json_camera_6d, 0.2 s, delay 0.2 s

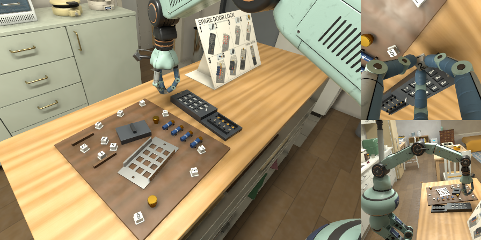R -58 -116 744, -4 77 63, 53 -52 67, 15, tips 0 -16 146, 13 7 146, -14 8 147. Base. Camera 467, 4 -77 -63
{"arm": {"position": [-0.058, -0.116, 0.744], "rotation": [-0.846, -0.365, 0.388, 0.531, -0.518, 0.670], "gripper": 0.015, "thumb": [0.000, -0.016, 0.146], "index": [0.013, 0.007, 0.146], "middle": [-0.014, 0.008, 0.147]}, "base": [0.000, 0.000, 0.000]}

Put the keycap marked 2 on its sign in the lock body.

{"arm": {"position": [-0.011, -0.128, 0.763], "rotation": [-0.211, -0.627, 0.750, 0.977, -0.105, 0.188], "gripper": 0.000, "thumb": [0.000, -0.010, 0.144], "index": [0.007, 0.004, 0.144], "middle": [-0.007, 0.003, 0.143]}, "base": [0.000, 0.000, 0.000]}
